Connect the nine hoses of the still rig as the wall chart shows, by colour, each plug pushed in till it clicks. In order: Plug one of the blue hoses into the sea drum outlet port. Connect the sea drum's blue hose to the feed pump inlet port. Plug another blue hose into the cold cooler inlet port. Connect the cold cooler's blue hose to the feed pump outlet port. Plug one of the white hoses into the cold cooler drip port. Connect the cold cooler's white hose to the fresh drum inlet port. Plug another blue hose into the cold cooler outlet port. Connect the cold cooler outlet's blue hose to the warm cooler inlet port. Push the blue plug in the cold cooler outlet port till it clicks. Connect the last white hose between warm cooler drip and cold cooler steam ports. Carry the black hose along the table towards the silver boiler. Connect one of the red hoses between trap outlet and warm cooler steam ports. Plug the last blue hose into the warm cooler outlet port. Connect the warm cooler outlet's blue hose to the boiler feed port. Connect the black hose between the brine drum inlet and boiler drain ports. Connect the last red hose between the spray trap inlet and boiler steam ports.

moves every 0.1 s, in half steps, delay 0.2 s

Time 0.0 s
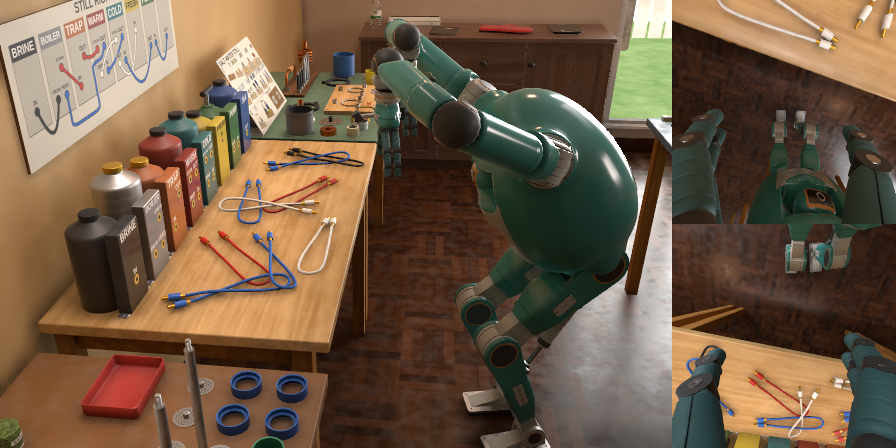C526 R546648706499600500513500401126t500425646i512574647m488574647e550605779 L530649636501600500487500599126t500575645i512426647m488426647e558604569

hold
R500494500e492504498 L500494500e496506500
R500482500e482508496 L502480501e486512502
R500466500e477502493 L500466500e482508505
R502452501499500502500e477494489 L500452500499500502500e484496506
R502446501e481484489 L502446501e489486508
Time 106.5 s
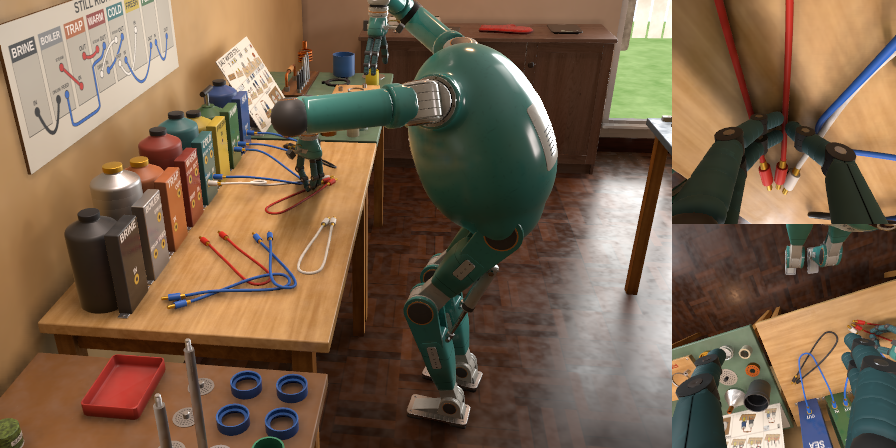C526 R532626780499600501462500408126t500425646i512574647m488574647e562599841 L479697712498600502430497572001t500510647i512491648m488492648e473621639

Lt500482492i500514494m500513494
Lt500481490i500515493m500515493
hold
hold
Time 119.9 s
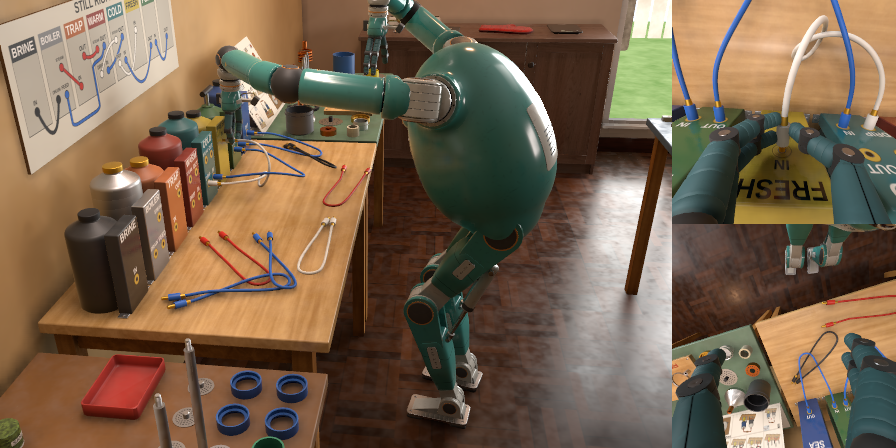C526 R532626780499600501462500408126t500425646i512574647m488574647e562598841 L423667732495600500487500401007t500513645i512490646m488486646e471610672

L484498501501500507500m500525487
L484498501t500469480m500525487
L481496502
L479498501
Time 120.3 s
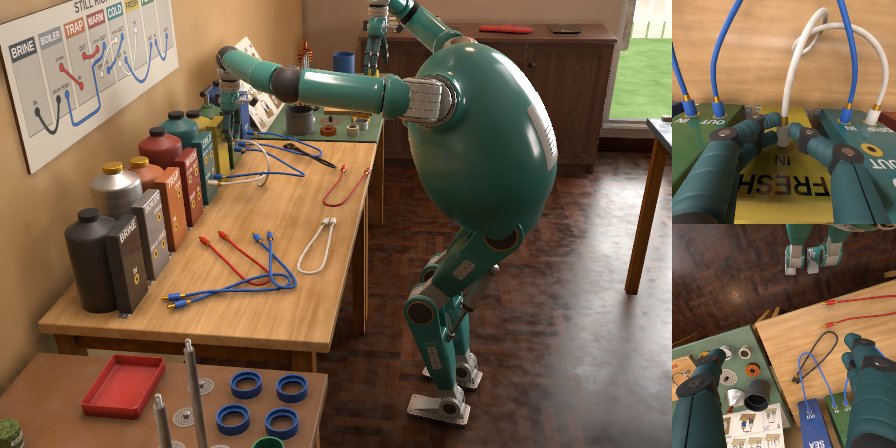C526 R532626780499600501462500408126t500425646i512574647m488574647e562598841 L421667732493600500486500401007t500512644i512490646m488487646e471611672

L477498502
hold
L484496501
hold
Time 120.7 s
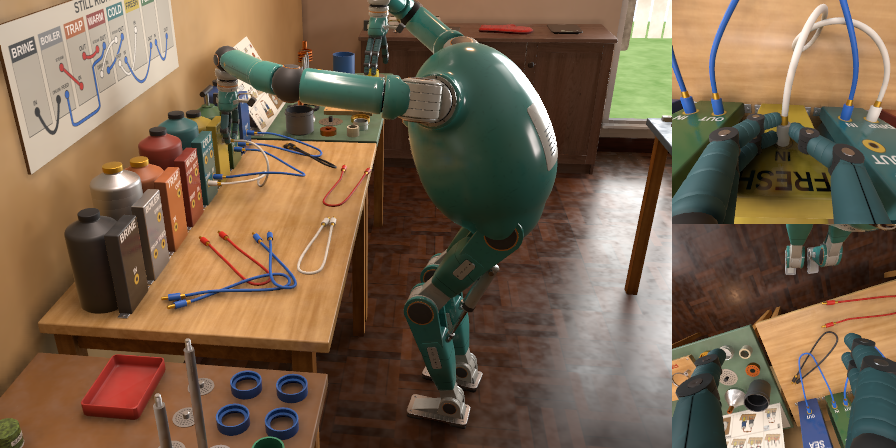C526 R532626780499600501462500408126t500425646i512574647m488574647e562598841 L420667732493600500486499401007t500512644i512490646m488487646e471611675

hold
L491496500t500472483i500522488m500522489
L498496499t500486493i500510495m500511495
L498498499t500503500i500495500m500497500
L498498499t500510501i500489501m500492501
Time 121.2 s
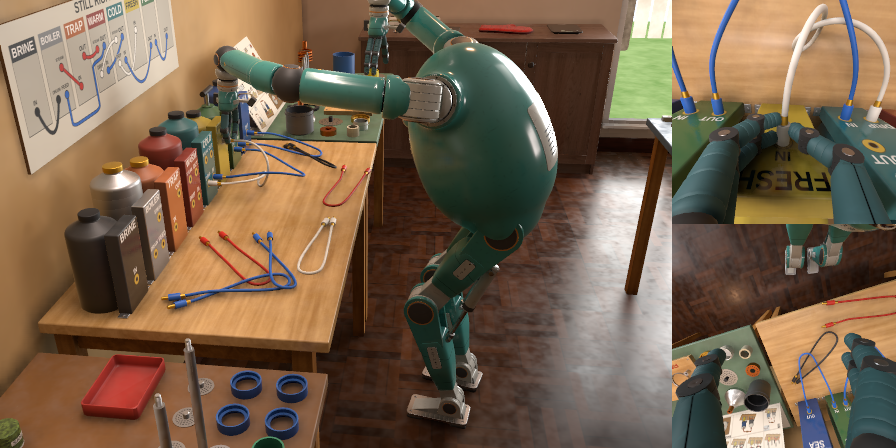C526 R532626780499600501462500408126t500425646i512574647m488574647e562598841 L420667732493600500486499401007t500513644i512490646m488487646e471611673

Lt500510501i500488501m500492501
Lt500509501i500490501m500493501
Lt500503500i500496500m500497500
Li500500499
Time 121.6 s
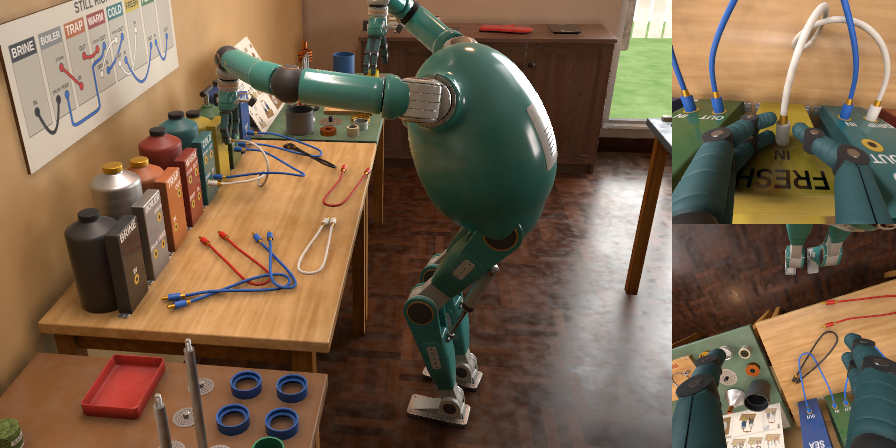C526 R532626780499600501462500408126t500425646i512574647m488574647e562598841 L420666732492600501487500401024t500521645i512480647m488480647e471611673

L500496500t500496500i500505500m500504500
L502482501t500495500i500505500m500505500
L507466499500502500500
L526454493500516500500t500493498i500505498m500506498
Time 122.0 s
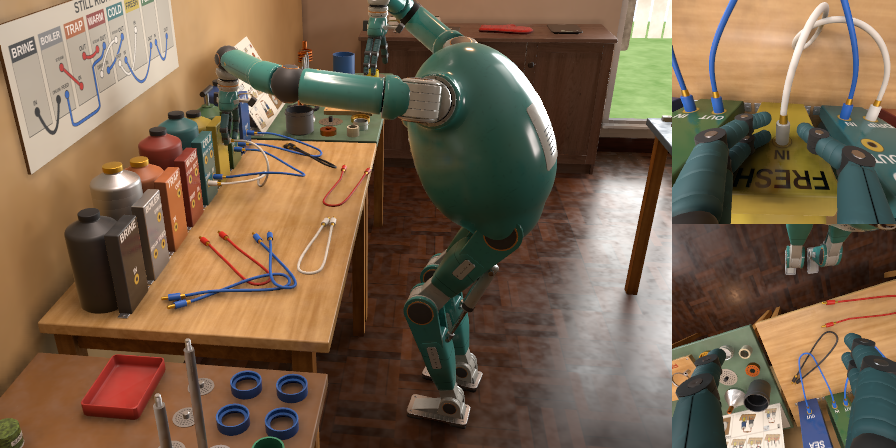C526 R532626780499600501462500408126t500425646i512574647m488574647e562599841 L420666732492600501487500401025t500522645i512480647m488480647e471610673

L543452481501534498500t500499500i500501500m500501500e499470448
L550472458499554497500e499478424
L550496438499568497500e502494405
L546510429499576497500e505500407
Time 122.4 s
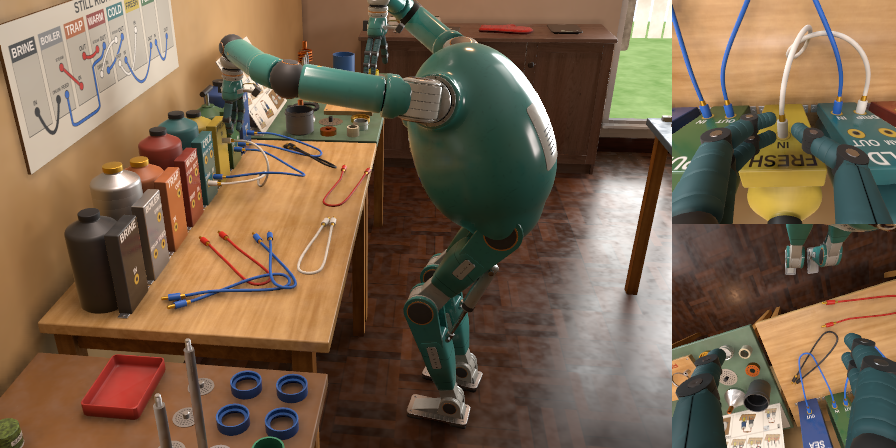C526 R532626780499600500462500408126t500425646i512574647m488574647e561599841 L427656729492600502469500405015t500516645i512484646m488484646e471605662

L541520429497580496500
L541522431497578496500
L537524433497570496500
L531520442499554497500
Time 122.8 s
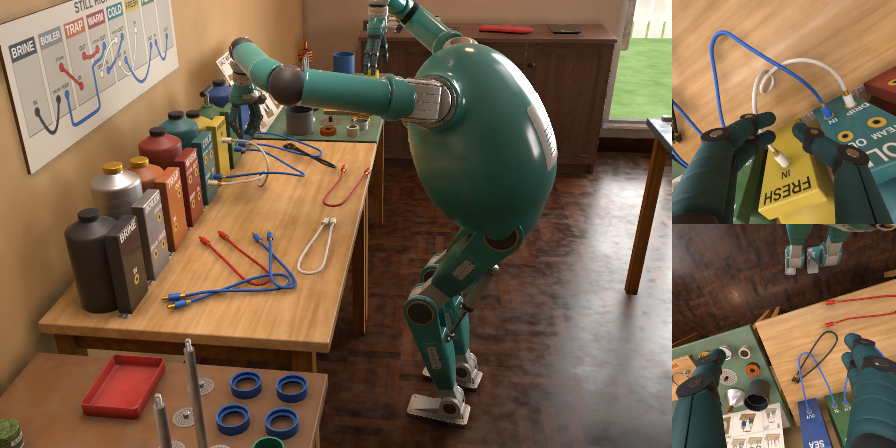C526 R532626780499600500462500408126t500425646i512574647m488574647e562599841 L436658716495600505426499433017t500518645i512483647m488483647e472605646

L526516452499540497500
L518510467498526499500
L512508479498514499500
L505504489500506500500
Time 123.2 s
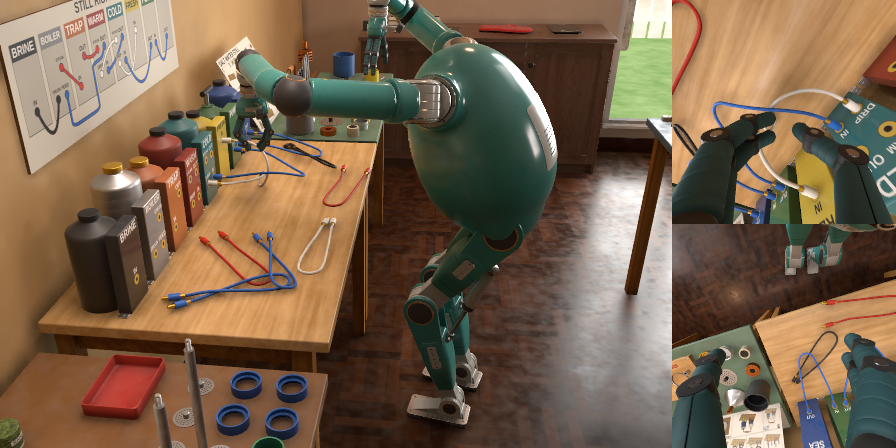C526 R532626780499600500462500408126t500425646i512574647m488574647e562599841 L444663702499600505404500472017t500518645i512483647m488483647e477607631

L501502494
hold
hold
hold
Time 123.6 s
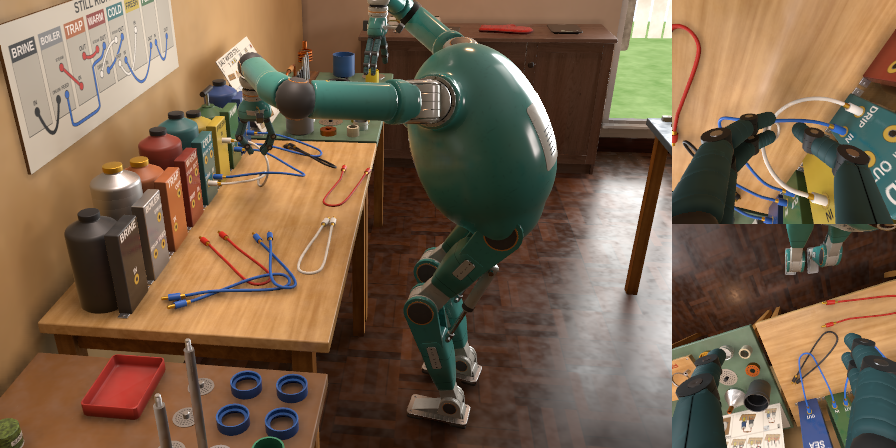C526 R532626780499600501462500408126t500425646i512574647m488574647e562599841 L445664699499600505403500476017t500518645i512483647m488483647e477607629

B501499504
B503496514
B505492528
B508488543
B511485554
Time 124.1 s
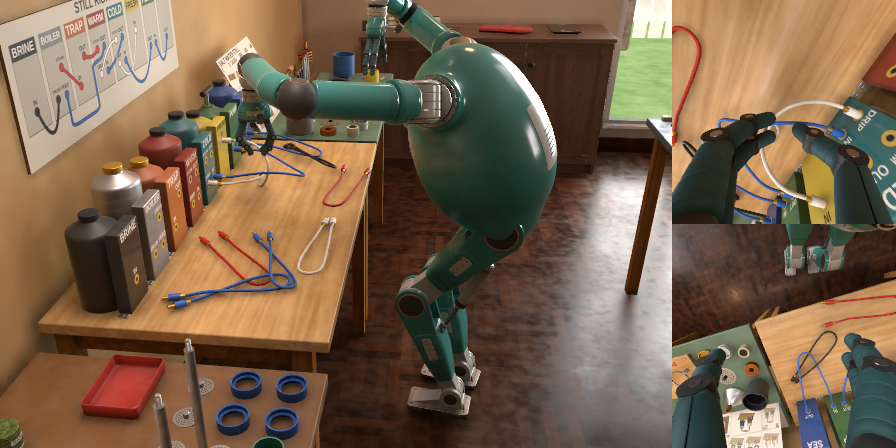C526 R529626780499600501465500406126t500425646i512574647m488574647e555599842 L445664696498600505404500473017t500518645i512483647m488483647e480607626

B514483563
B515482569
B515481571
B515482569
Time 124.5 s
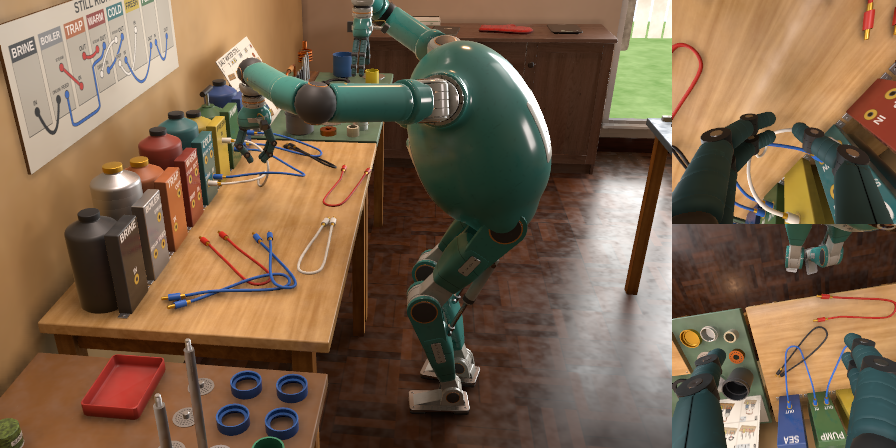C526 R515626776499600500482500402126t500425646i512574647m488574647e528599841 L447664679498600505410500457017t500518645i512483647m488483647e495607615

B514483565
B512485557
B509488546
B506491532
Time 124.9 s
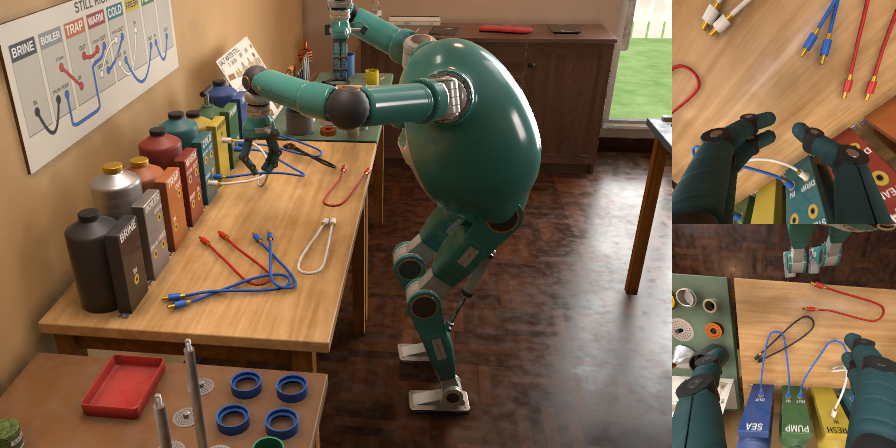C526 R501626770499600500500500400126t500425646i512574647m488574647e506599837 L451664662497600504419500441017t500518645i512483647m488483647e508607609

B503495518
hold
hold
hold
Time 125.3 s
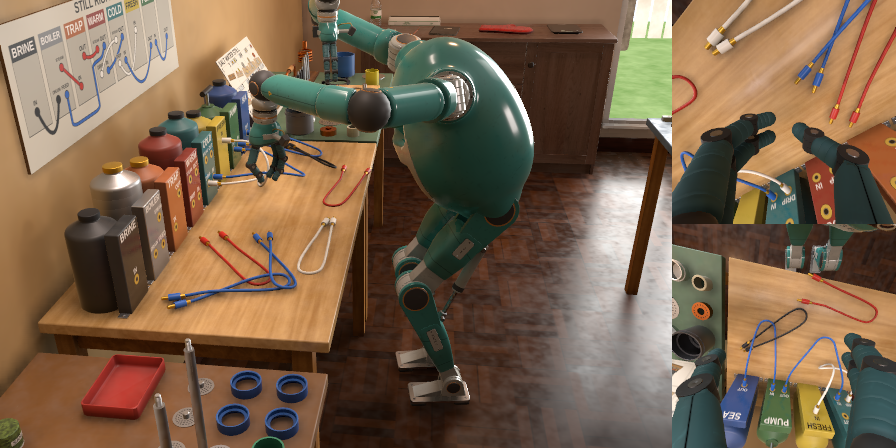C526 R493626765499600500511500401126t500425646i512574647m488574647e491599832 L456664652496600504426500432017t500518645i512483647m488483647e518607606

hold
hold
L501510494500504500500
L502522483500510500500
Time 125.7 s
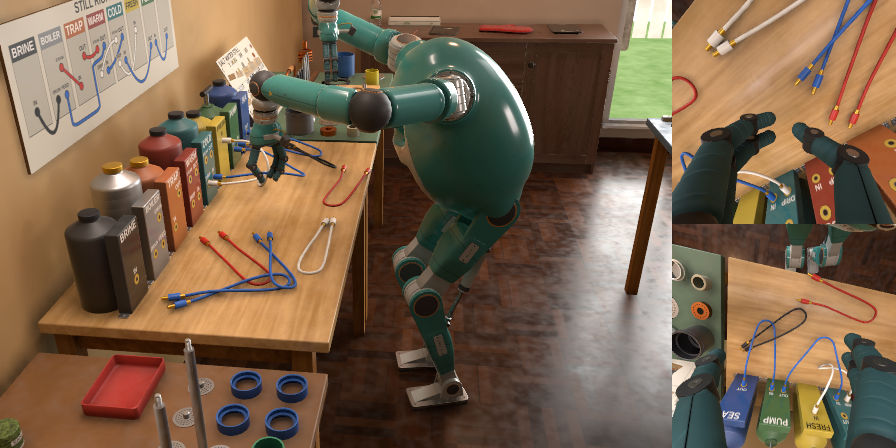C526 R494626765499600500511500401126t500425646i512574647m488574647e491599832 L456664652496600504426500433017t500518645i512483647m488483647e518607606

L502536472499526502500
L501546465498542504500
L501552461496554505500
L502550463497558505500
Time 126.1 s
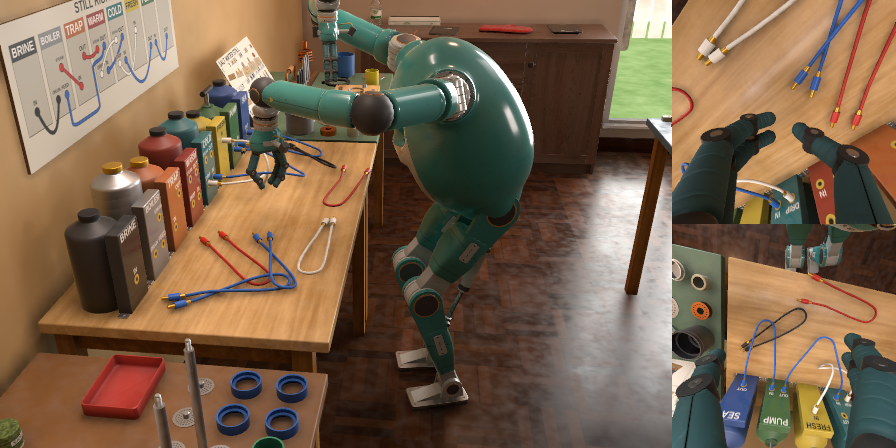C526 R494626765499600500511500401126t500425646i512574647m488574647e491599832 L456668649496600504420499440017t500518645i512483647m488483647e520609604

L502542468498548504500
L502534474499534502500
L503526481499522502500
L502516487499512502500
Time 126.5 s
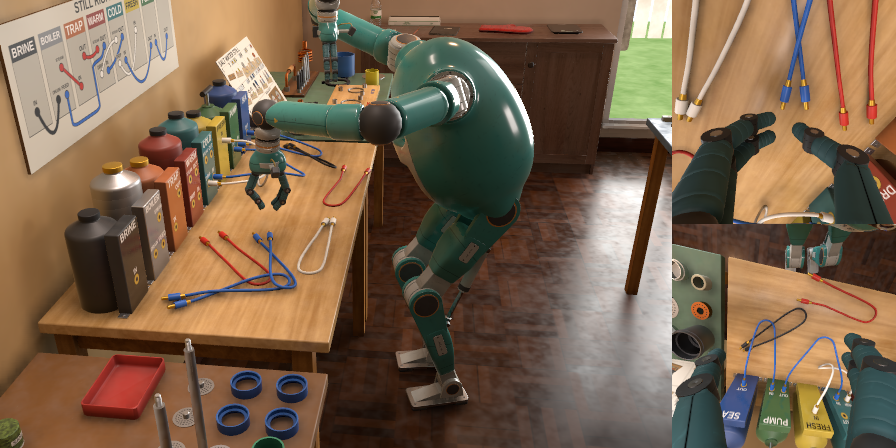C526 R494626765499600500511500401126t500425646i512574647m488574647e491599832 L457680640495600504402496479017t500518645i512483647m488483647e524614600

L501508494499506502500
L499504497500502500500
hold
L500500500
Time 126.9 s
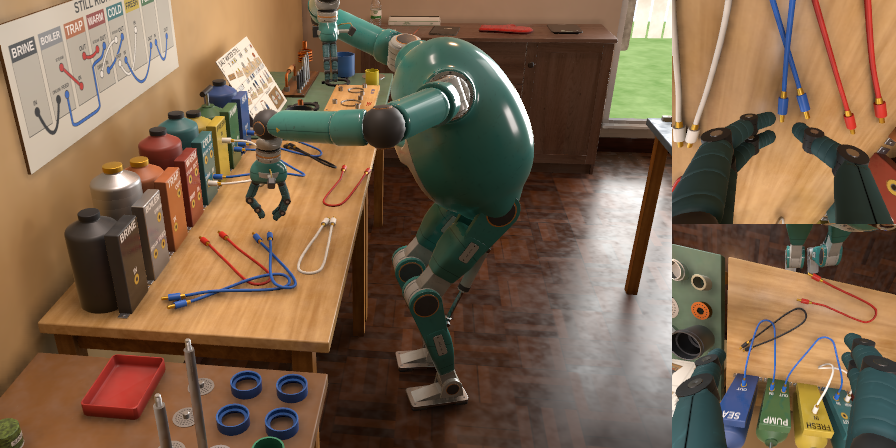C526 R494626765499600500511500401126t500425646i512574647m488574647e491599832 L457683638494600504401495488017t500518645i512483647m488483647e525615600

hold
hold
L505508489t500504500i500496500m500496500
L508520479500502500500
L507540481t500504500m500496500e510506494
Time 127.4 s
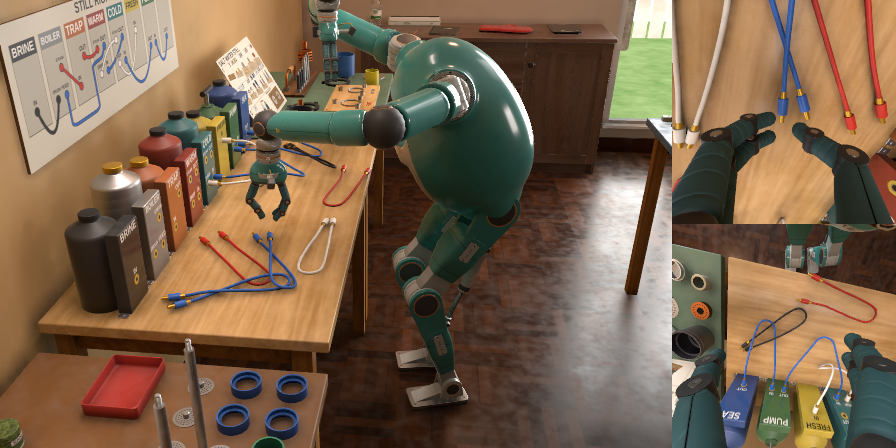C526 R494626765499600500511500401126t500425646i512574647m488574647e491599832 L457684637494600504401495488019t500518645i512482647m488483647e526615599

L503556488500502500500e497512501
L501548494
L501534498
L502522501
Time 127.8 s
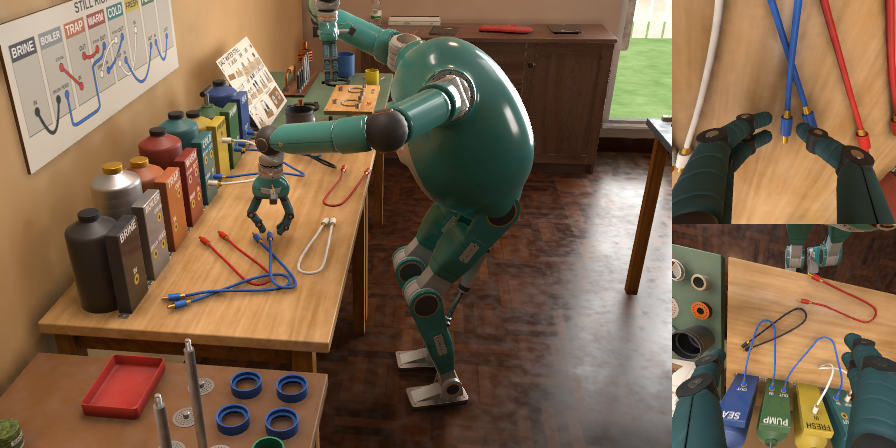C526 R494626765499600500511500401126t500425646i512574647m488574647e491598832 L458693634495600505401495489026t500522645i512479647m488479647e526617599

hold
L500502500
hold
hold
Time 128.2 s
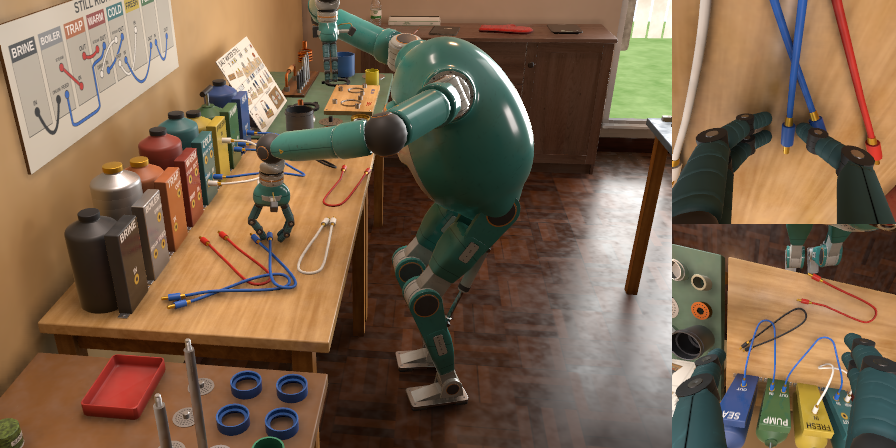C526 R494626765499600500511500401126t500425646i512574647m488574647e491599832 L458696634495600505401495489026t500522645i512479647m488479647e526619599

hold
L500502500
L500504500
L500506500
L500500500
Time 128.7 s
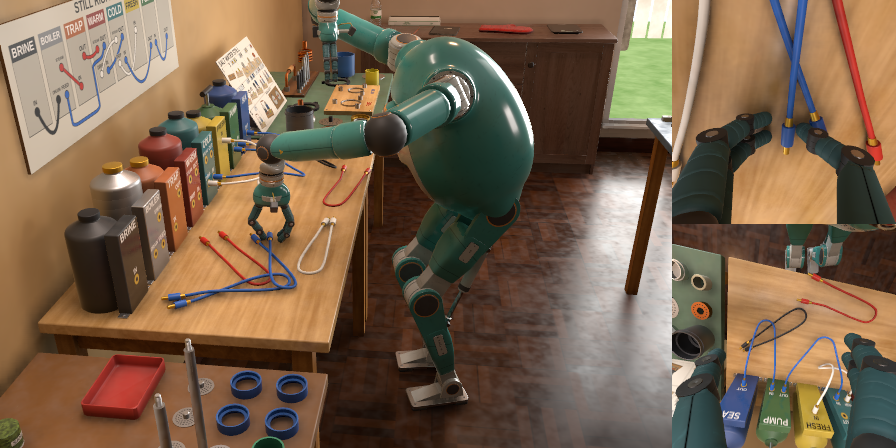C526 R494626765499600500511500401126t500425646i512574647m488574647e491598832 L458697634495600505401495489026t500522645i512479647m488479647e526619599

hold
hold
hold
hold
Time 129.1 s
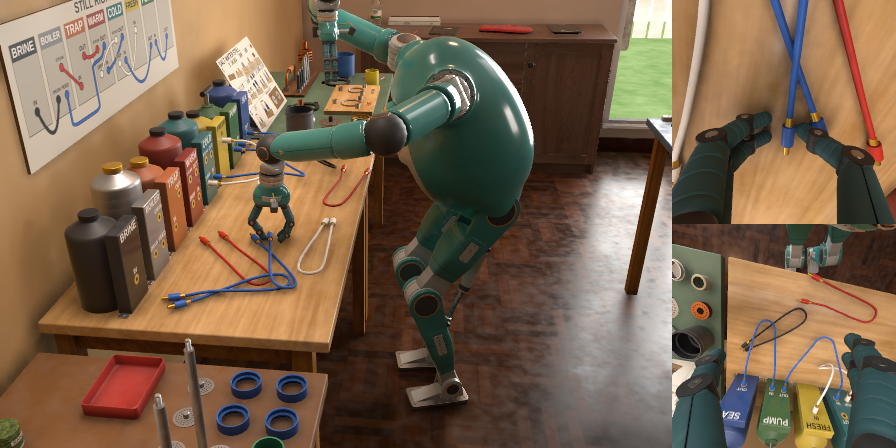C526 R494626765499600500511500401126t500425646i512574647m488574647e491599832 L458697634495600505401495489026t500522645i512479646m488479647e526619599

hold
hold
L500502500t500496500i500505500m500505500
L500504500
Lt500496500m500505500
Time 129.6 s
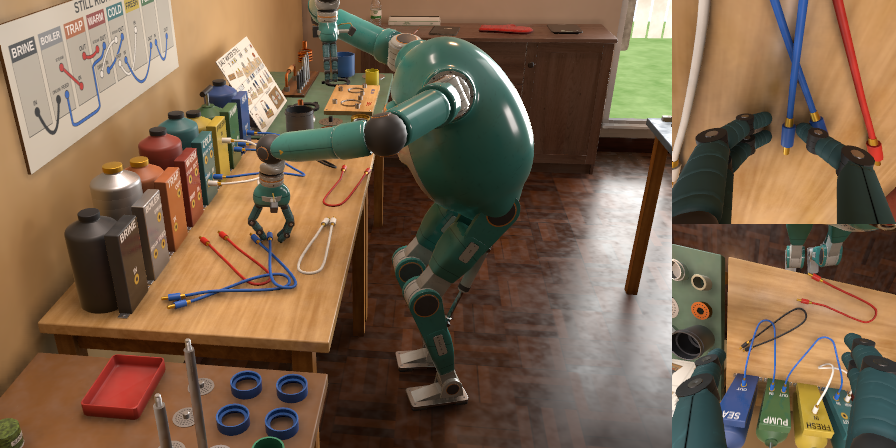C526 R494626765499600500511500401126t500425646i512574647m488574647e491598832 L458697634495600505401495489025t500522645i512479646m488480647e526619599

Lt500496500i500505500m500506500
Lt500496500i500504500m500505500
Lt500496500i500504500m500506500
Lt500501500i500504500m500501499
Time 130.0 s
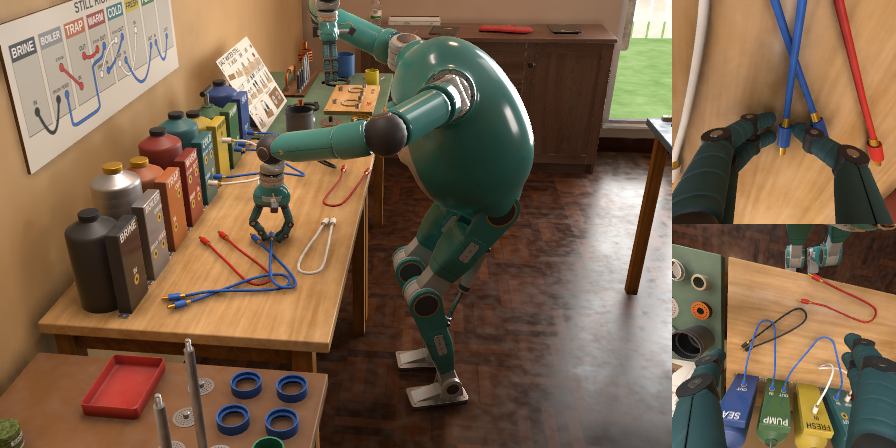C526 R494626765499600500511500401126t500425646i512574647m488574647e491598832 L458697634495600505401495489014t500517645i512485646m488486647e526619599

Li500504500
Li500504500m500500499
Li500504500
Li500504500
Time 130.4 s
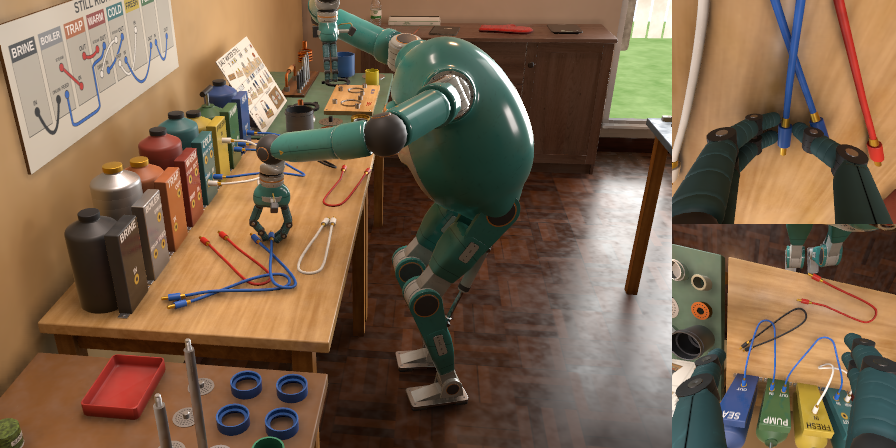C526 R494626765499600500511500401126t500425646i512574647m488574647e491599832 L458697634495600505401495489013t500518645i512489646m488486646e526619599

Li500504500
Li500504500
Lt500493498i500503499m500505499
Lt500486495i500509496m500510496
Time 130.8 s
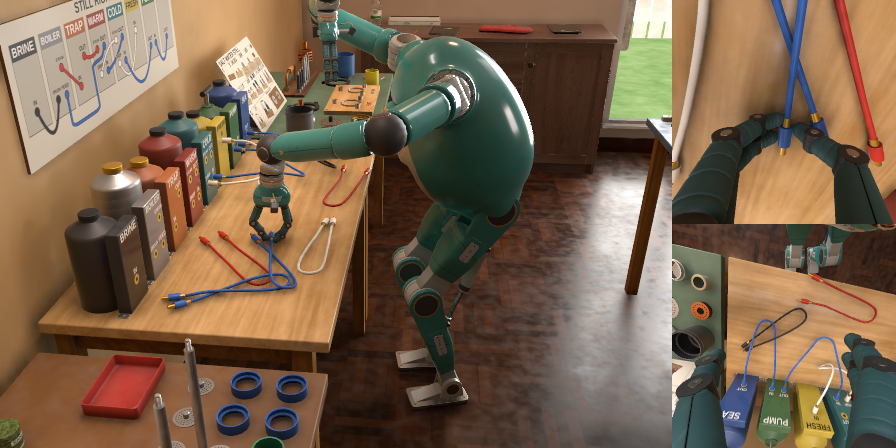C526 R494626765499600500511500401126t500425646i512574647m488574647e491598832 L459697634495600505401495489012t500518645i512492646m488486646e526619599

Lt500480491i500513493m500515494
hold
Lt500482492
Li500513494
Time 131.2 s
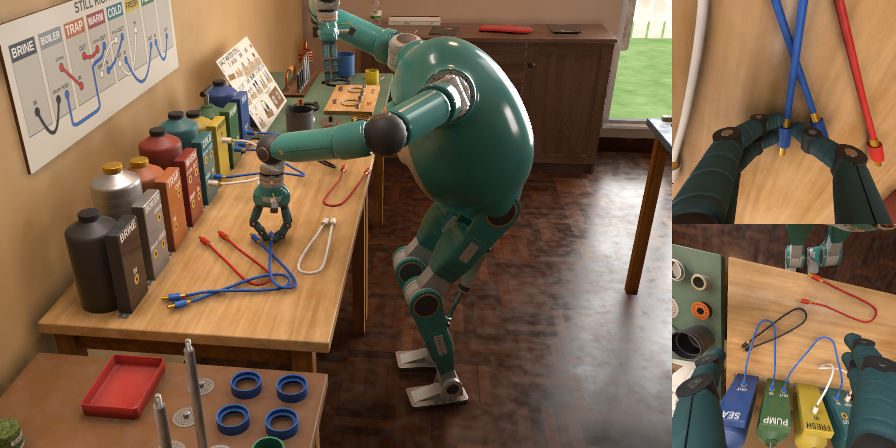C526 R494626765499600500511500401126t500425646i512574647m488574647e491599832 L458697634495600505401495489008t500515645i512493646m488488646e526619599

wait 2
L500484500t500477488i500517491m500518492
L501464503500498500500t500476488i500518491m500519492
L504446515500486500500
L511438537500468500500
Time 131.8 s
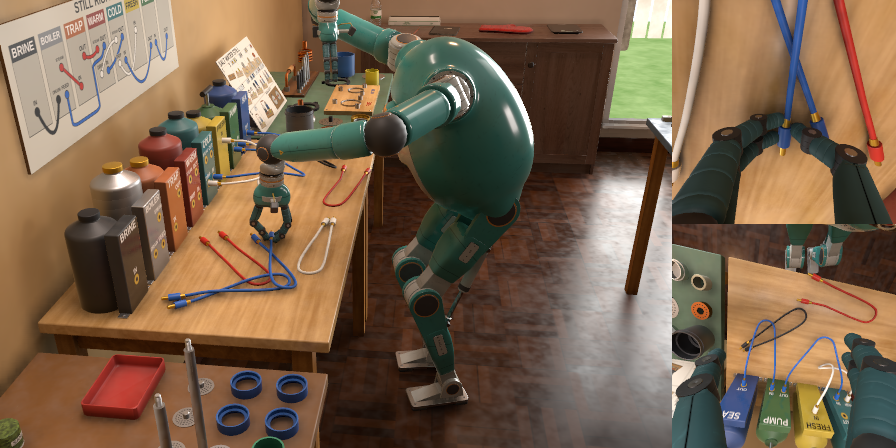C526 R494626765499600500511500401126t500425646i512574647m488574647e491598832 L458695634495600505401495489007t500515644i512493646m488488646e527618599

L519448565498448499500
L527462591499432497500
L531472609501428498500e460490527
L535476615501434498500e452492534
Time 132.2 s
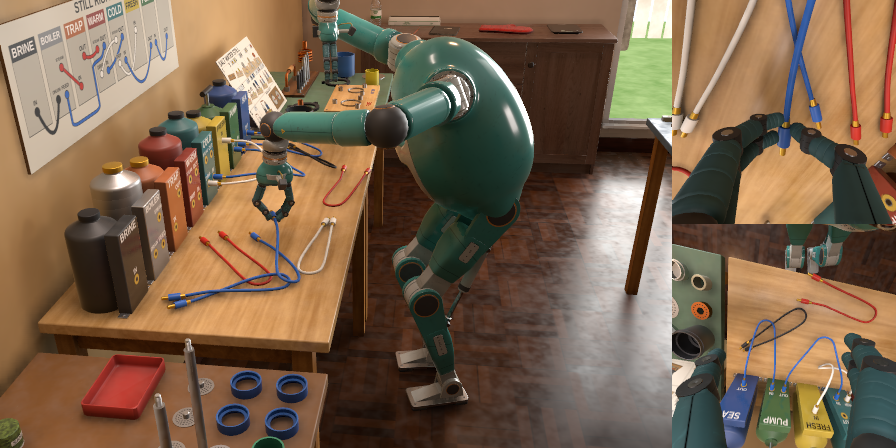C526 R494626765499600500511500401126t500425646i512574647m488574647e491598832 L462683645494600502409495460007t500514644i512492646m488488646e524614601

L537476620501460498500e442498545
L537476625502486496500e438498554
L532476625
L523474625
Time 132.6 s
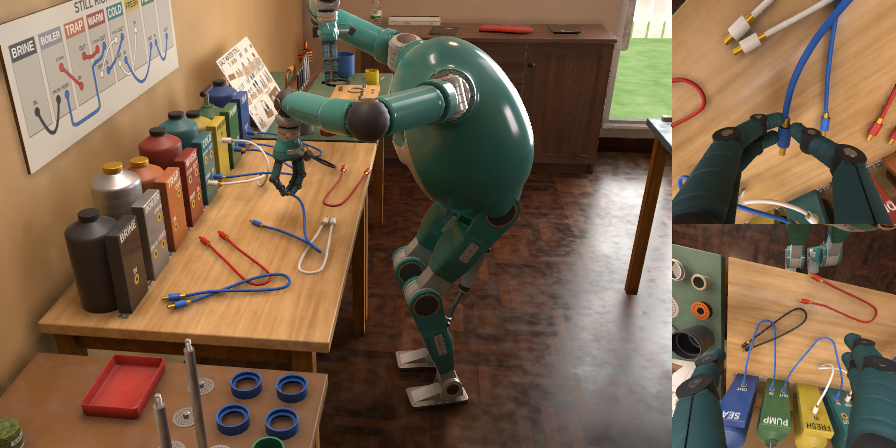C526 R494626765499600500511500401126t500425646i512574647m488574647e491598832 L470677671494600500430496429007t500514644i512492646m488488646e512613610

L508474620500500496500
L486470607
L445472571e457488575
L405474534501494498500e471486559
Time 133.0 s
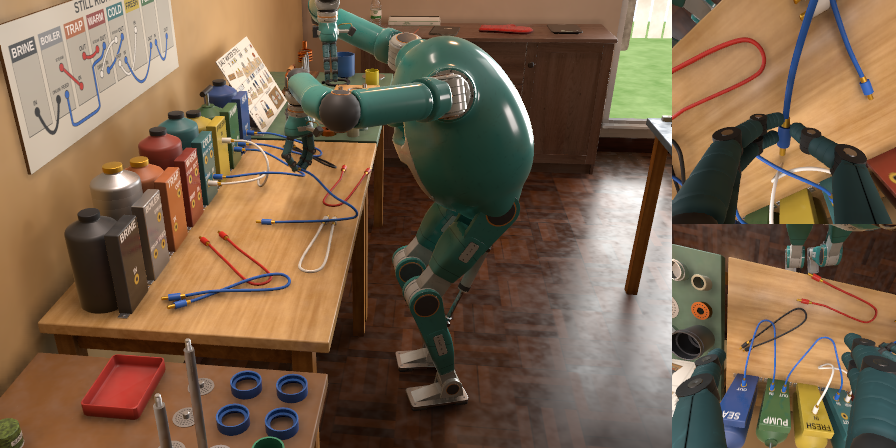C526 R494626765499600500511500401126t500425646i512574647m488574647e491598832 L474672694496600500430497429007t500514644i512492646m488488646e500613624

L383476507502472496500e476494553
L378482494503450499500e482492551
L387492489502438501500e483498552
L400494491500436500500
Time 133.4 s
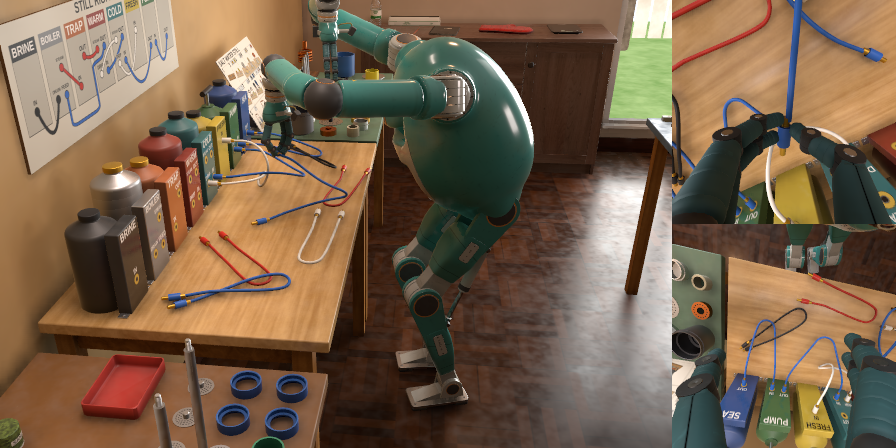C526 R494626765499600500511500401126t500425646i512574647m488574647e491599832 L452666704499600500441500419007t500514644i512492646m488488646e491610642

L422506495500448500500
L438506499499462502500
L455506500499476502500
L472506502501486503500
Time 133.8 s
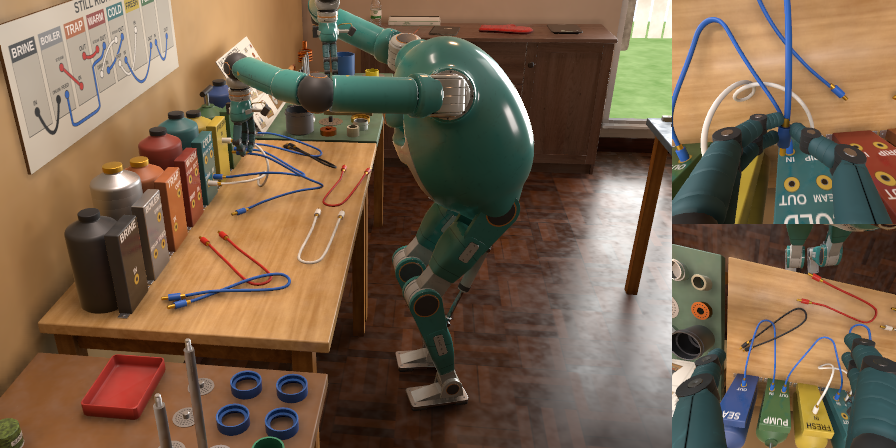C526 R494626765499600500511500401126t500425646i512574647m488574647e491598832 L432666703500600500480500402007t500514644i512492646m488488646e488611655

L486504502
L493502501499498502500
hold
hold
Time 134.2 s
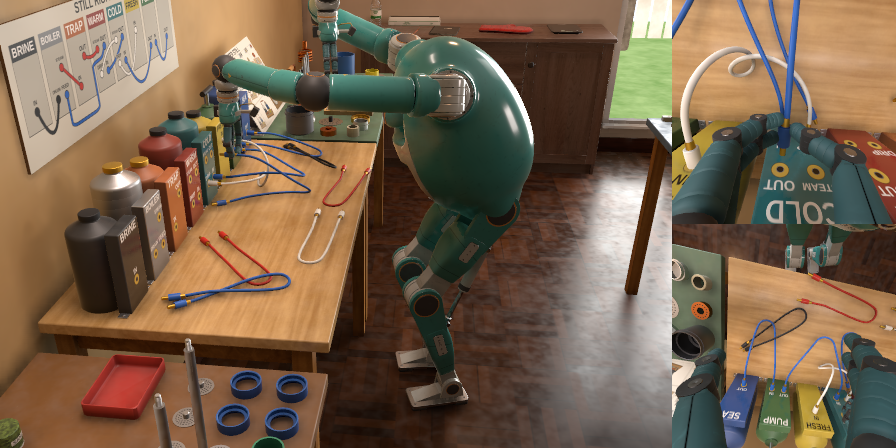C526 R494626765499600500511500401126t500425646i512574647m488574647e491598832 L427667704500600500489500401007t500514644i512492646m488488646e487612659

hold
L493498501
L486498502501498498500
L479498506
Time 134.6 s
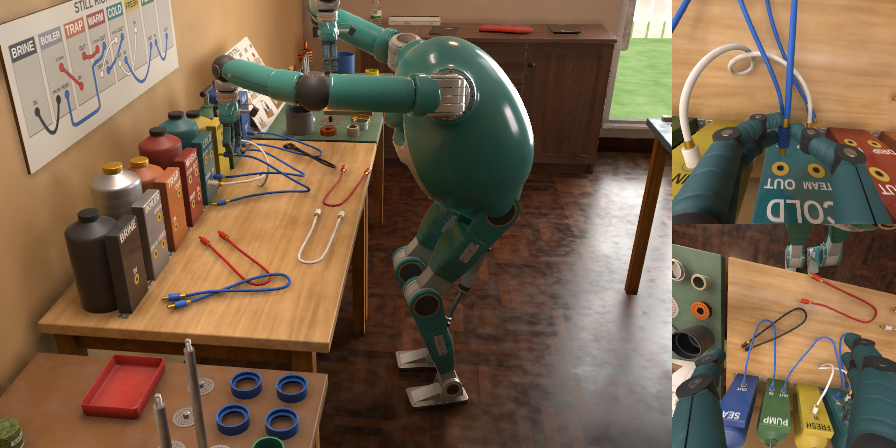C526 R494626765499600500511500401126t500425646i512574647m488574647e491598832 L426667704499600500489500401007t500514644i512492646m488488646e487612660

L478500505
L480500504498500499500
L483500503
L486500502
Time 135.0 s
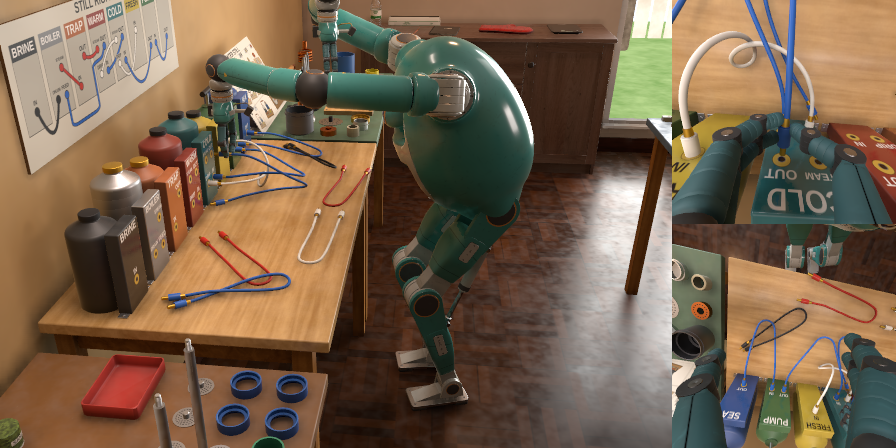C526 R494626765499600500511500401126t500425646i512574647m488574647e491598832 L422666705500600500490500401007t500514644i512492646m488488646e486612669

L490500502
hold
L496500500
hold
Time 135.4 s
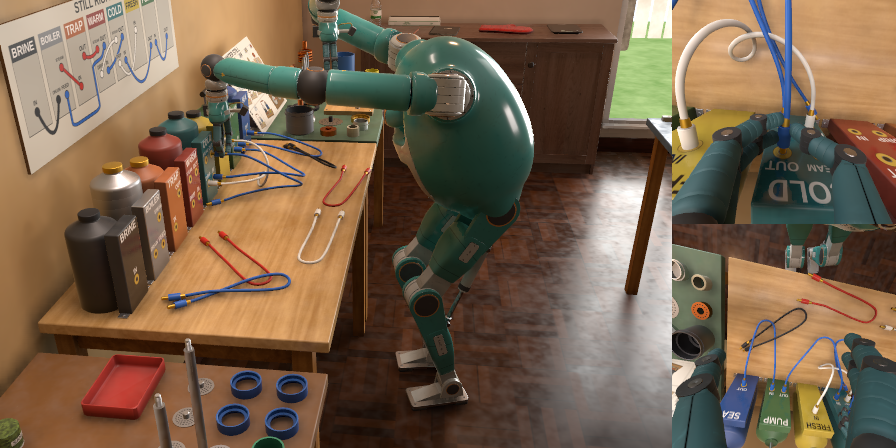C526 R494626765499600500511500401126t500425646i512574647m488574647e491598832 L419666705501600500490500401007t500514644i512492646m488488646e486612674

hold
L491500500501500507500t500473485i500523488m500523489
L487500500501500512500t500470482i500525486m500525487
L487500500501502512500t500469481i500526485m500526486
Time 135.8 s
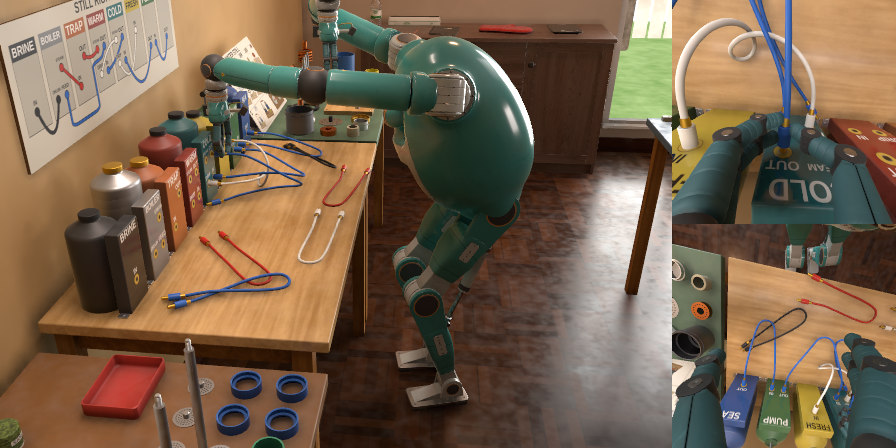C526 R494626765499600500511500401126t500425646i512574647m488574647e491598832 L419666705499600500490500401007t500514644i512492646m488488646e486612672

L487498500502502510500
L484498501503500508500
L479498501502500505500
L477498502
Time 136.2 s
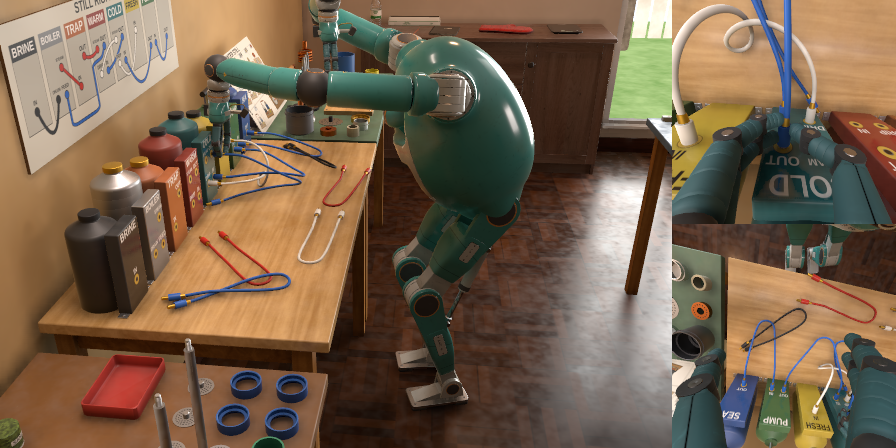C526 R494626764499600500511500401126t500425646i512574647m488574647e491598832 L418667705493600500489500401006t500514644i512492646m488488646e486612669

L480498504
L481498502
hold
hold
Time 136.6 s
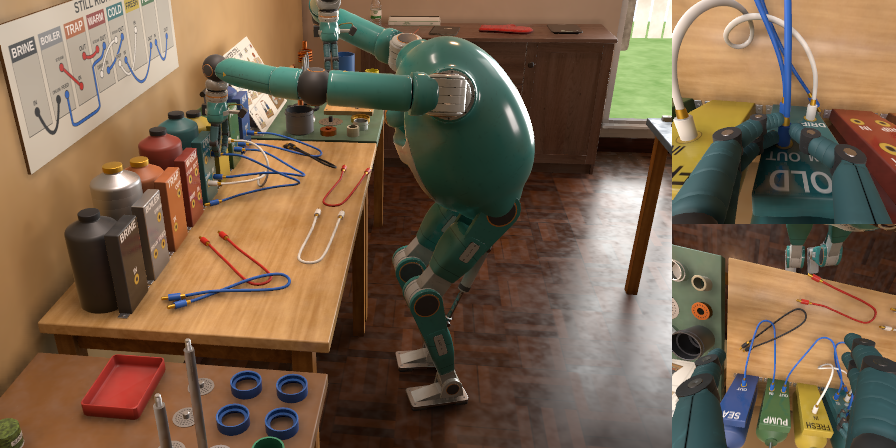C526 R494626764499600500511500401126t500425646i512574647m488574647e491598832 L416666705494600500489500401006t500514644i512492646m488488646e486613672

L491498500t500473484i500522487m500523488
L498500499t500486493i500509494m500510494
L498500499t500502500i500493499m500496499
Lt500509502i500487501m500491501
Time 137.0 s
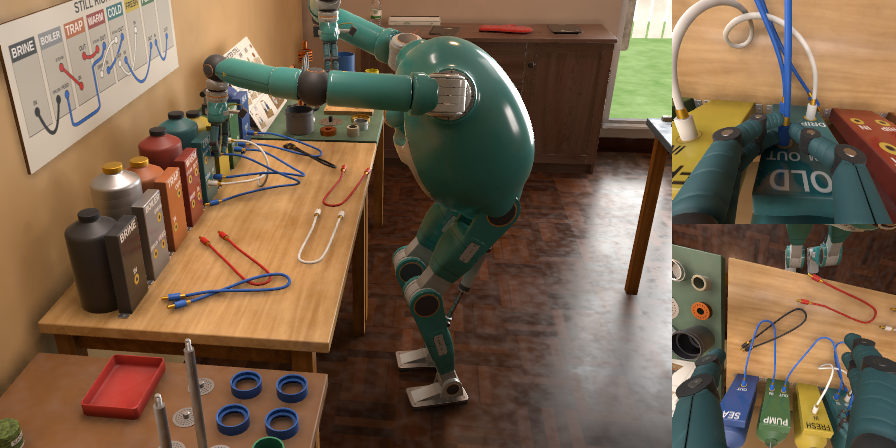C526 R494626765499600500511500401126t500425646i512574647m488574647e491598832 L417666705492600501489500401006t500514644i512492646m488488646e486612669

Lt500510502i500486501m500490501
Lt500509502
Lt500503500i500496500m500496500
Lm500498500
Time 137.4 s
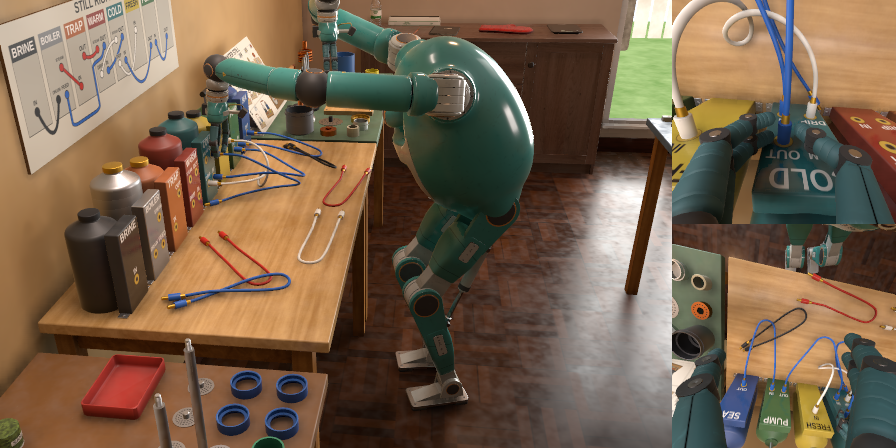C526 R494626765499600500511500401126t500425646i512574647m488574647e491598832 L416666705492600501489500401026t500522646i512479647m488479647e486612669

Li500501500
L503492499t500498500i500501500m500502500
L504480500t500490497i500507498m500508498
L521466497500494500500t500498500i500503500m500503500
L549456495501484498500t500493498i500506499m500506498e508466439
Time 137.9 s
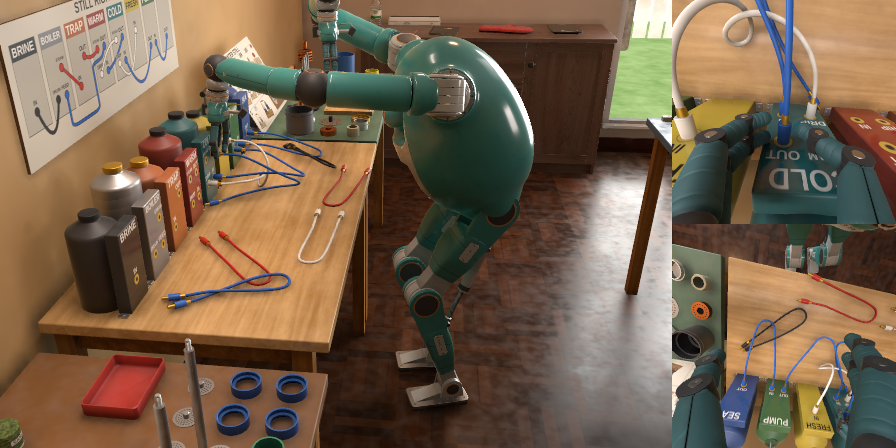C526 R494626765499600500511500401126t500425646i512574647m488574647e491598832 L416666705492600501489500401027t500523645i512478646m488478647e486612668

L576460490499470497500t500503502i500499501m500499501
L598478490500452496500
L609498491501438494500
L611520492501430494500e519494434
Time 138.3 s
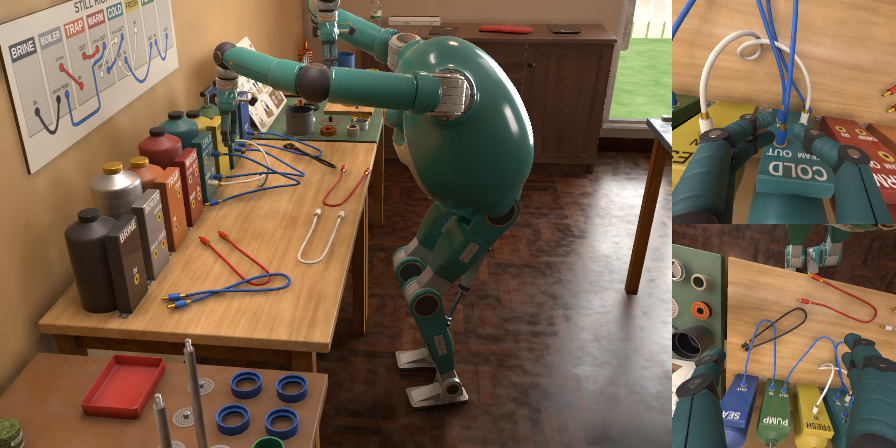C526 R494626765499600500511500401126t500425646i512574647m488574647e491598832 L429657704492600499506499400017t500517645i512483646m488483646e489605652

L607538495501426494500t500501500
L603550495502424492500
L589562497504430493500
L563572498504442493500
